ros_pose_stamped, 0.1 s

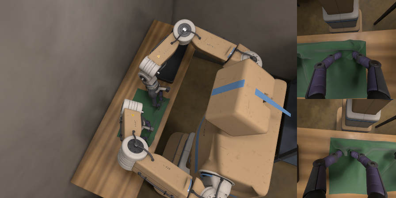R 346 -133 39, -31 6 -95, -2 100 7, 22, tips 0 -19 147, 0 19 147. L 343 52 28, -33 -6 -94, 1 100 -7, 26, tips 0 23 147, 0 -20 146. Base. Camera 198 368 1179, 17 -39 -90, -93 -38 -1
right_pose: {position: {x: 0.3459, y: -0.1333, z: 0.0390}, orientation: {x: 0.015, y: -0.987, z: -0.032, w: 0.157}}
right_gripper: {position: 0.0219}
right_thumb: {thumb_x: 0.0000, thumb_y: -0.0193, thumb_z: 0.1466}
right_index: {index_x: 0.0000, index_y: 0.0192, index_z: 0.1471}
left_pose: {position: {x: 0.3428, y: 0.0515, z: 0.0279}, orientation: {x: -0.009, y: -0.986, z: 0.033, w: 0.165}}
left_gripper: {position: 0.0263}
left_thumb: {thumb_x: 0.0000, thumb_y: 0.0229, thumb_z: 0.1472}
left_index: {index_x: 0.0000, index_y: -0.0200, index_z: 0.1465}
base: {forward: 0.0000, left: 0.0000, turn_left: 0.000}

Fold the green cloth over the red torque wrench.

right_pose: {position: {x: 0.3468, y: -0.1326, z: 0.0503}, orientation: {x: 0.108, y: -0.989, z: -0.023, w: 0.097}}
right_gripper: {position: 0.0106}
right_thumb: {thumb_x: 0.0000, thumb_y: -0.0133, thumb_z: 0.1456}
right_index: {index_x: 0.0000, index_y: 0.0143, index_z: 0.1467}
left_pose: {position: {x: 0.3490, y: 0.0586, z: 0.0466}, orientation: {x: -0.007, y: -0.987, z: 0.046, w: 0.151}}
left_gripper: {position: 0.0417}
left_thumb: {thumb_x: 0.0000, thumb_y: 0.0329, thumb_z: 0.1472}
left_index: {index_x: 0.0000, index_y: -0.0259, index_z: 0.1464}
base: {forward: 0.0002, left: 0.0001, turn_left: 0.000}
